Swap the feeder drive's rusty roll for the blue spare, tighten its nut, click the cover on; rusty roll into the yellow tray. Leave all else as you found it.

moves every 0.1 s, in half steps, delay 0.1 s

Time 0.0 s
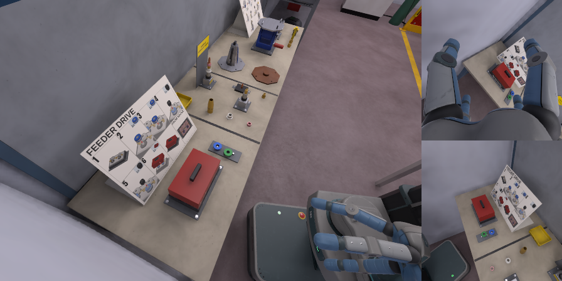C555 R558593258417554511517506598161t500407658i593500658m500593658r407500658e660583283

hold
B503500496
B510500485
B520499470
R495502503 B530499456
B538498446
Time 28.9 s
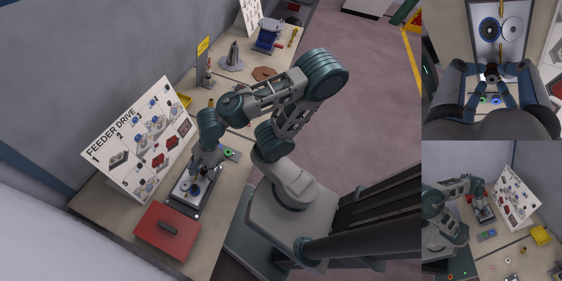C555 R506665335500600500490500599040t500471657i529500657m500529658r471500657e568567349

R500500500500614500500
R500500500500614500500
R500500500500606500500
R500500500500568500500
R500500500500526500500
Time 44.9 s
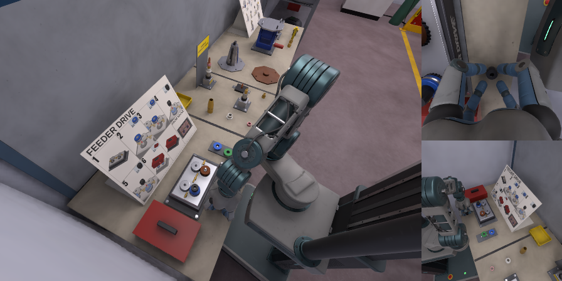C555 R522677304500600500535500406039t500471657i529500657m500529657r471500657e561568344

R494414511500532500500
R489424520501534498500
R484444531501534498500
R481460538501532498500
R485476535500526500500
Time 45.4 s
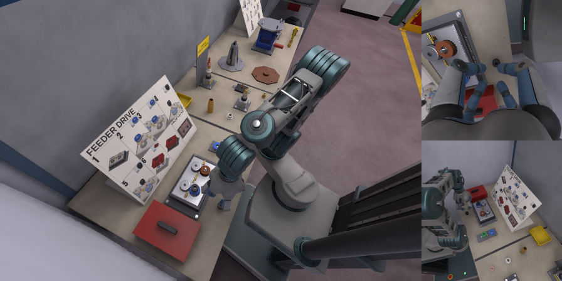C555 R519658309500600500506500400040t500471657i529500658m500529657r471500657e570567352

R488486525502518501500
R493494515502510501500
R496498505
hold
hold
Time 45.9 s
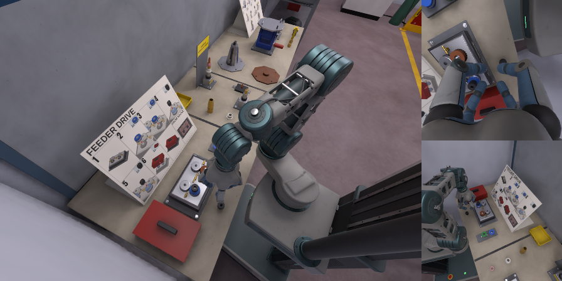C555 R517655314500600500495500400040t500471657i529500658m500529657r471500657e573567354

Rt500499500i501500500
Rt500490503i514500504m500509503r486500504
Rt500470506i544500505m500530506r453500505
Rt500450503i572500495m500547504r425500493
Rt500449498i579500480m500555498r421500479
Rt500465495i558500476m500541495
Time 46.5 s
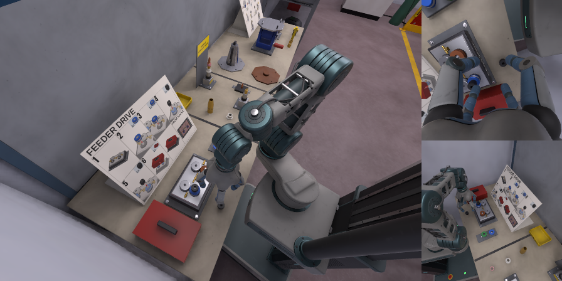C555 R517655314500600500495500400090t500444663i564500664m500553663r433500663e572567354

Rt500482495r472500483
Ri513500489r487500490
Rt500497499r494500495
R499500502t500505500m500495499
R495500509500504500500t500512500m500489499
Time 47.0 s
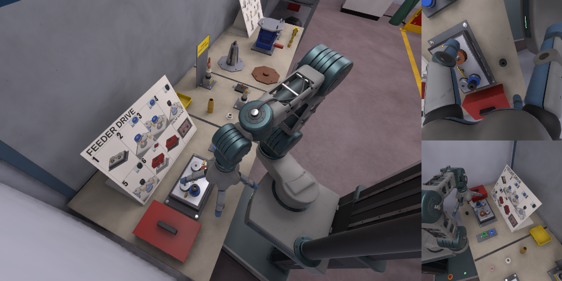C555 R517655314500600500495500400161t500407657i623500639m500593658r377500639e572567354

R493500517500508500500t500512500
R489500520500512500500t500511500m500489500
R489500522500512500500t500511500m500489500
R491502522500512500500t500511500m500488500
R491502522500510500500t500511500m500489500
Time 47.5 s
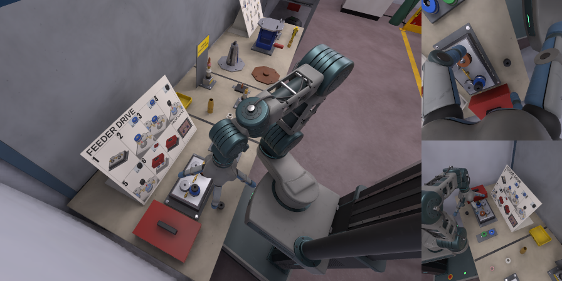C555 R515655317500600500488500401137t500423658i624500639m500579658r376500638e573567354

R491502522500510500500t500511500m500489500
R489500520500510500500t500511500m500488500
R489500520500510500500t500511500m500489500
R489500522500510500500t500511500m500489500
R489502522502512501500t500512500m500488500
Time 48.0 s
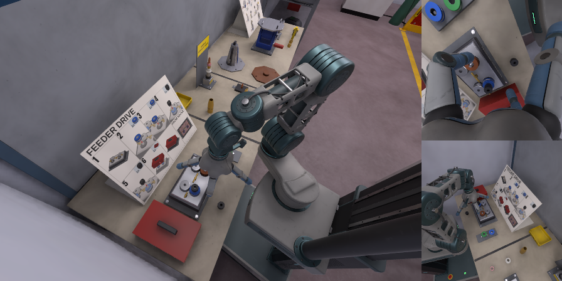C555 R512656323500600500478500403100t500442658i624500639m500560658r376500638e573567354

R489500520502512501500t500512500m500488500
R489500520500510500500t500512500m500488500
R491500522500510500500t500513500m500488500
R491502522500510500500t500508500m500487500
R491502520500512500500t500506500m500489500
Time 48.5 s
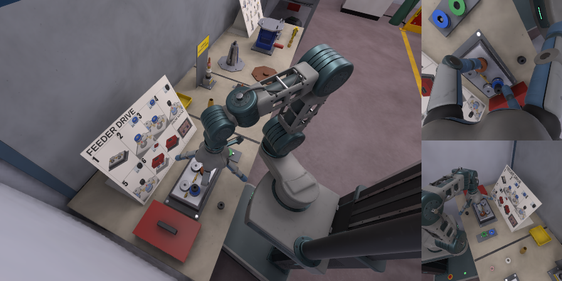C555 R510656328500600500469500405068t500459658i624500639m500546658r376500638e573567354

R489504520500512500500t500503500m500494500
R489506520500510500500t500504499m500496499
R492510518502508501500t500501500m500498500
R493516515502508501500
R497528510
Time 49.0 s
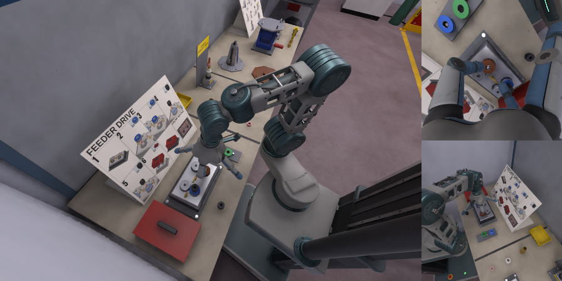C555 R507657334501600500460500408050t500466657i624500639m500535657r376500638e571567354

R496538505
R499544504
R499544502499502502500
R501538503
R500526500
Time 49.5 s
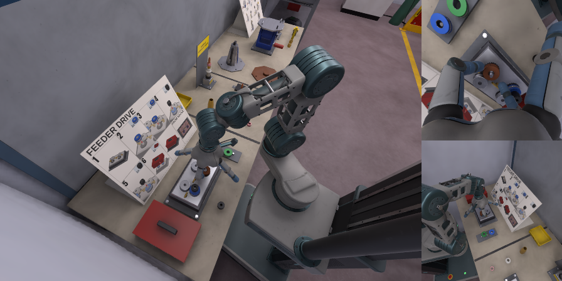C555 R506667335500600500458500409050t500465658i624500638m500534658r376500638e567567352

R500514500
hold
hold
hold
Rt500506500m500494500
hold
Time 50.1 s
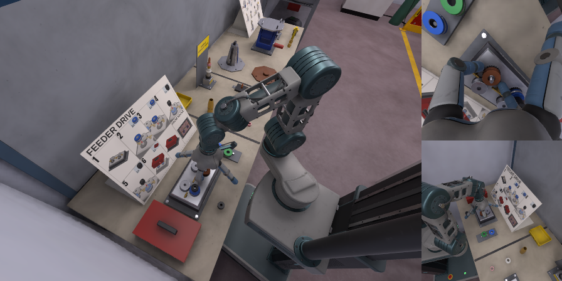C555 R506671335500600500457500410050t500465658i624500638m500534658r376500638e565568352

Rt500506500m500494500
Rt500506500m500494500
Rt500506500m500494500
Rt500504498m500494498
Rt500511495i498500502m500483492r504500503
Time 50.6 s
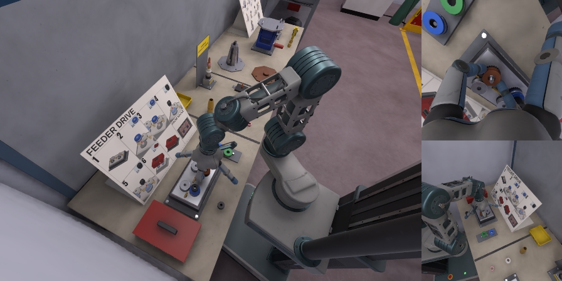C555 R506671335500600500457500410037t500472659i624500638m500528658r376500638e565568352

Rt500518491i494500505m500472485r507500506
R500492500t500520490i493500506m500470483
R500474500t500521490i493500506m500469483r507500505
R500450500500502500500t500520490i493500505r507500505
R500426500500504500500i493500505r507500505
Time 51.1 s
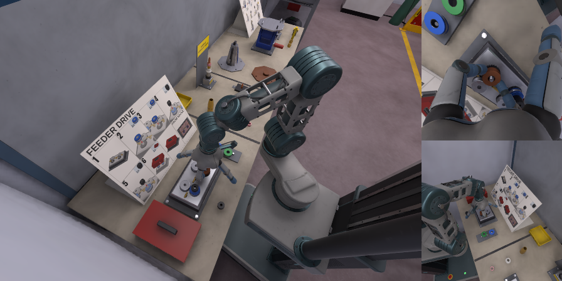C555 R506667335500600500457500410034t500474657i617500644m500526658r384500645e568567353

R501420517500512500500i493500505r507500505
R506430548501522498500i493500505r507500505
R508452580501528498500i493500505r507500504
R509478602500528500500r507500504
R511494611500526500500i498500501r507500504
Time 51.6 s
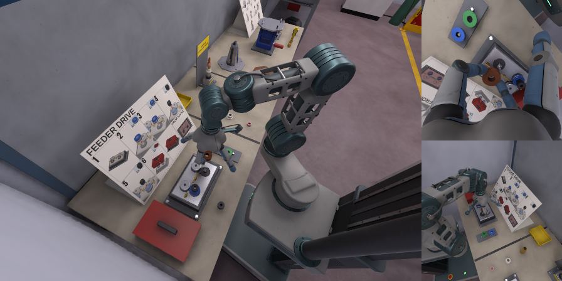C555 R507651344500600500445500416034t500474657i608500651m500526658r393500651e576567355

R514500614501526498500t500519491i502500498r507500504
R513500616500526500500
R511500615502526501500i499500500
R511500615502526501500i495500503e491506527
R512500613502526501500i493500504
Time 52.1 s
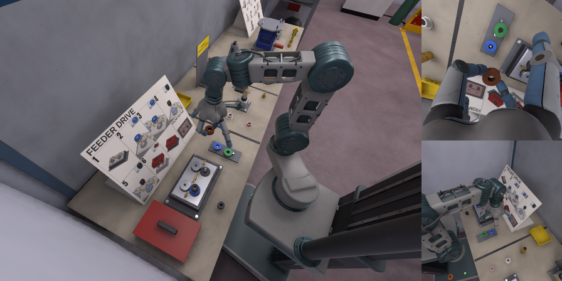C555 R510651377500600499425500433034t500474657i606500651m500526658r402500656e577567360

R512500613502526501500
R510498612502526501500
R510500612502526501500
R512500611502526501500i498500501m500469482
R509500595502524501500
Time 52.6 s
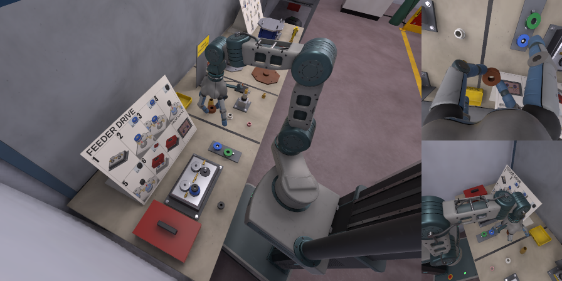C555 R512651407500600499412500453034t500474657i600500655m500526658r402500656e571571370

R504498571502518501500
R503498543502510501500
R500498519
R498500506
hold
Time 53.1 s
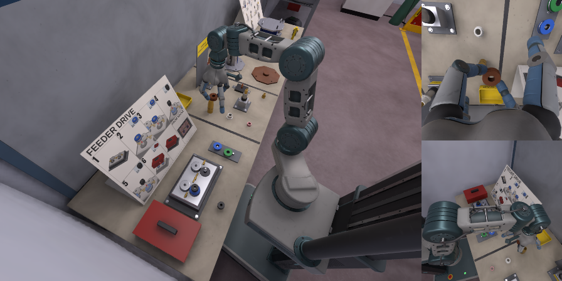C555 R514651420500600499407500463034t500474657i599500655m500526658r402500656e568573375

hold
hold
Rt500518492i498500501r500500499
Ri499500500r501500500
Ri488500505r512500505
Ri488500505r512500505
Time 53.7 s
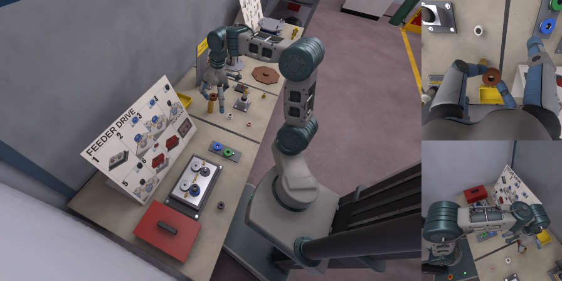C555 R513651420500600500407500463034t500474657i598500656m500526658r402500656e568573375

Ri488500505r512500505
Ri487500504r513500504
Ri487500504r513500504
Ri487500503r513500503
Ri487500503r513500503
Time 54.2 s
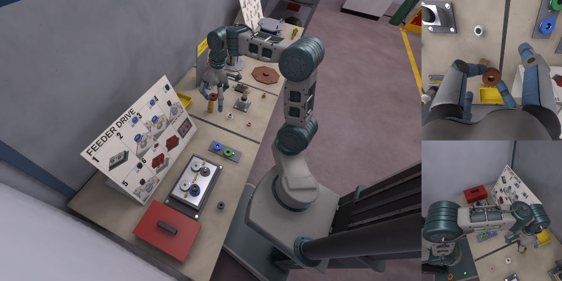C555 R513651420500600500407500463034t500474657i579500663m500526657r422500663e568573375

Ri487500502r513500502
Ri487500502r513500502
Ri487500501r513500501
hold
Ri505500498r495500498
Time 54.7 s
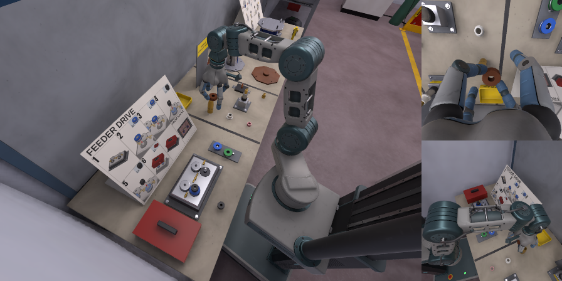C555 R513651420500600500407500463034t500474657i561500666m500526657r440500666e568573375

Ri487500500r513500500
Rr513500500
Ri487500500r513500500
Ri487500499r513500499
Ri487500499r513500498
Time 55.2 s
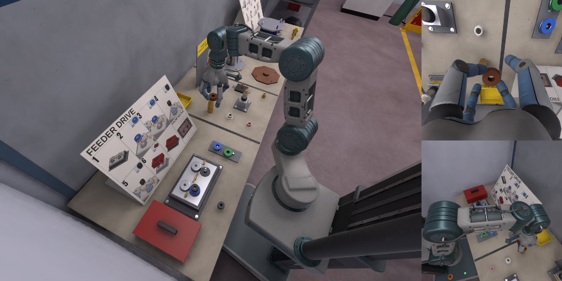C555 R513651420500600500407500463034t500474657i549500666m500526657r451500666e568573375

Ri487500498r513500498
hold
hold
hold
R480506508
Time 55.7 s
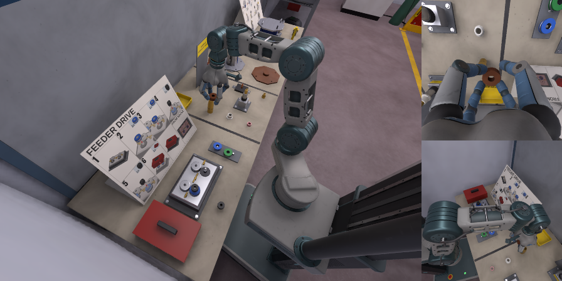C555 R513651420500600500407500463034t500474657i535500664m500526657r465500663e568573375

R458514520502502501500
R433524531503502503500
R419528537505500504500
R411530543505500504500
R406532543507502504500
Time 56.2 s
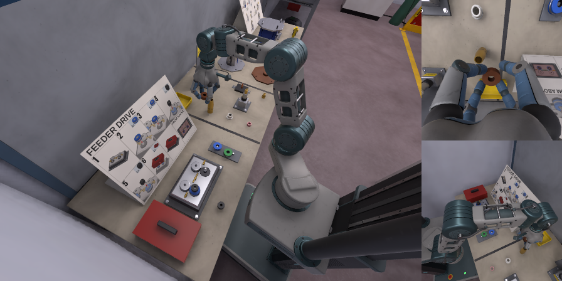C555 R499656427498600502407499463034t500474657i535500663m500526657r466500663e553580382

R406532543506502506500
R409532542506500506500
R411540543506500506500
R418546539
R445552526505502504500
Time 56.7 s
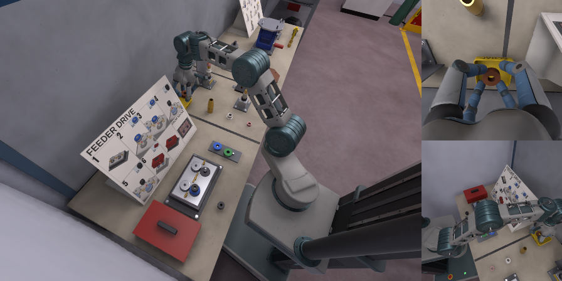C555 R477664437495600505407497464034t500474657i535500663m500526657r466500663e536592388

R472552514
R492540506e498520508
R497526501
R500514500
hold
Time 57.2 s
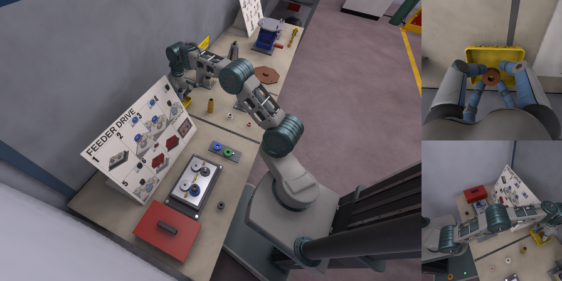C555 R469676440493599507407496465034t500474657i535500663m500526657r466500663e529601391

hold
hold
R500508500
R500520500
R500524500
R500518500
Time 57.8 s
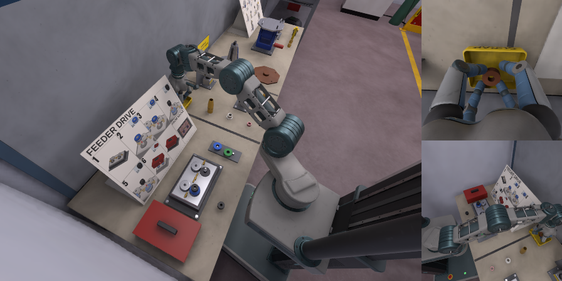C555 R469678440493599508407496465034t500474657i535500663m500526657r466500663e529602391

R500510500
Ri493500498r506500498
Ri491500497m500481491
Rr506500498
Ri498500499r505500498
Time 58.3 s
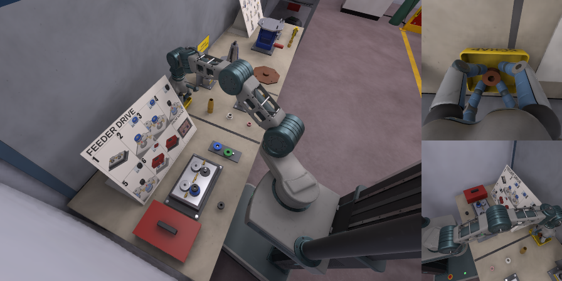C555 R469681440493599507407496465034t500474657i530500662m500526658r469500662e529603391

Rt500491499i506500500m500505499r495500499
Rt500493498m500505499r495500499
Rt500493497i508500501m500505499
Rt500490499i505500500m500506499r495500499
Rt500491502i504500499m500507500r495500499
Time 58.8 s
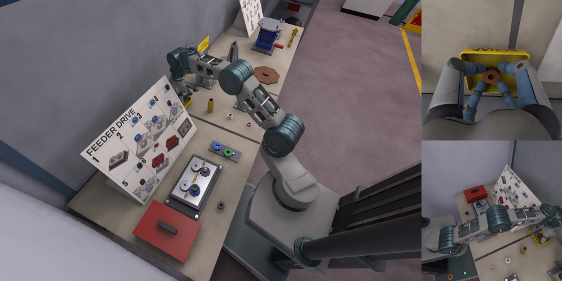C555 R469681440493599508407496465044t500469655i533500661m500532657r467500661e529603391

Rt500493503i505500499m500505500r495500499
Rt500498503i505500499m500503501r496500499
Ri502500499r499500498
Ri500500498r501500498
Rr502500498
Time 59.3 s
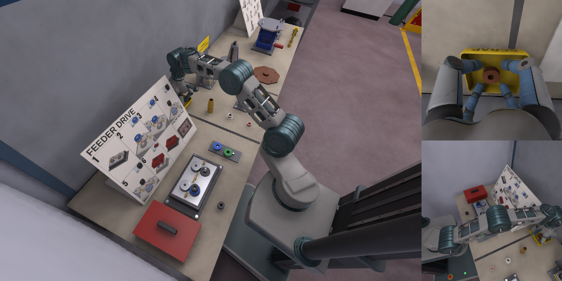C555 R469681440493599508407496465059t500461658i539500659m500539658r462500658e529603391

Ri499500498
Ri498500499
Ri499500499
R500496500
R500478500
R503456499
R513434494
R525424487498500499500
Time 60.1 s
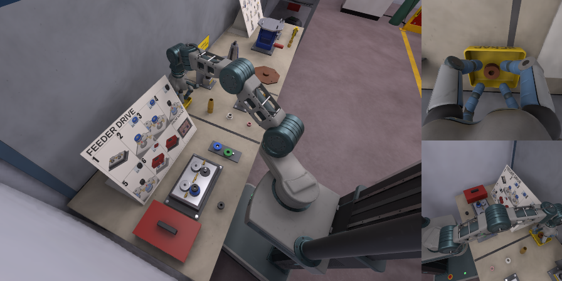C555 R470673440493599508407496465059t500461658i537500658m500539658r463500657e530599390

R552436475497500497500
R576456466495500496500
R589470459495500496500
R591474458493500496500
R592476456494500494500
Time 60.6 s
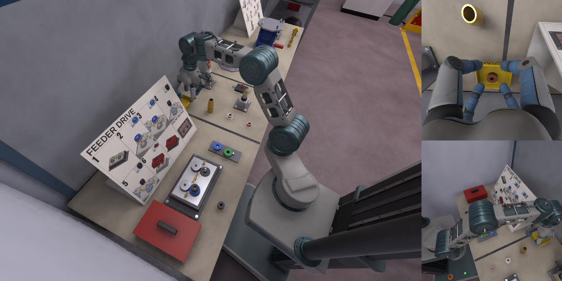C555 R486662433495600505407497465059t500461658i537500658m500539658r463500657e543586386

R591476458494500494500
R589476459494500494500
R582478461494500494500e569472474
R565484468
R545488479497500497500
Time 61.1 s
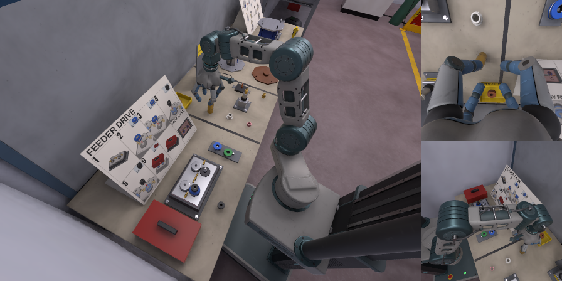C555 R510655422499600501406500465059t500461658i537500658m500539658r463500657e565574377

R523494488
hold
R503500499498500499500
R500500500
hold
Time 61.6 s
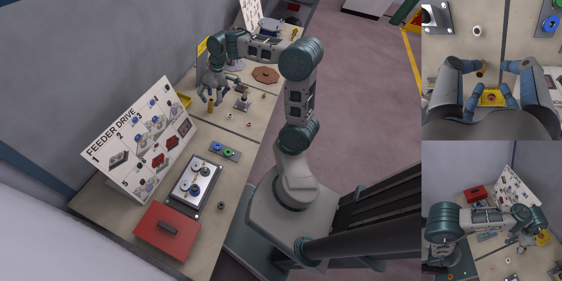C555 R513655420500600500406500465059t500461658i537500658m500539658r463500657e568573376

hold
Rt500502499i567500494m500496499r433500495
Rt500509497i583500484m500487496r417500484
Rt500503499i578500478m500495499r422500478
Rt500509497i537500482m500486495r463500482
Rt500499501i516500488m500500501r484500489
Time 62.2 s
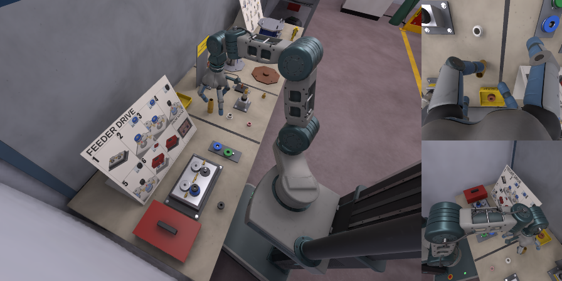C555 R513655420500600500406500465045t500467656i608500650m500531655r393500650e568573376

Rt500507498i502500499m500489496r498500499
Rt500498502i504500497m500502502r496500497
Rt500497502i502500498m500507503
hold
R501500498
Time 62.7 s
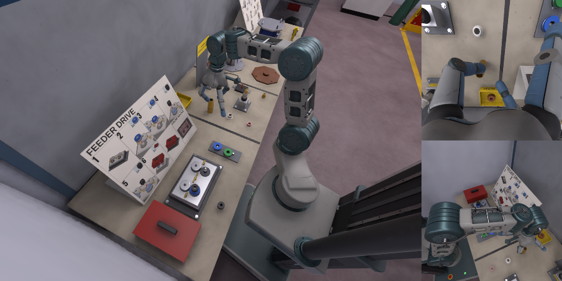C555 R513655420500600500406500465040t500468656i623500639m500527655r377500639e568573376

R502500486500498500500
R505500464500496500500
R508500435500494500500
R511500409500492500500
R515498394500490500500
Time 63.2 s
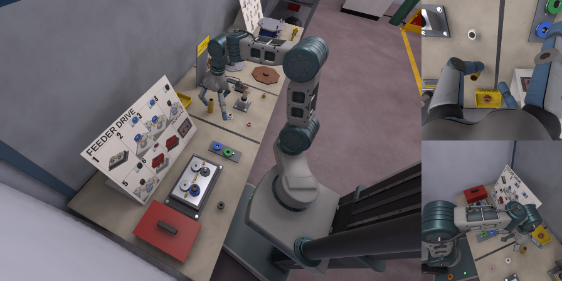C555 R515655411500600500408500462049t500466657i624500639m500534658r376500638e573570369

R515498387498490499500
R515500387498490499500
R513502387498488499500
R513518395498490499500
R511546413498492499500
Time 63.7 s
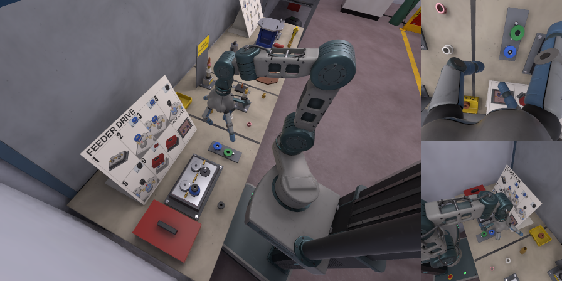C555 R519655382499600501412500453049t500466657i624500639m500534658r376500638e585567359

R508560442498494499500
R505556470
R501540490
R499522497
hold
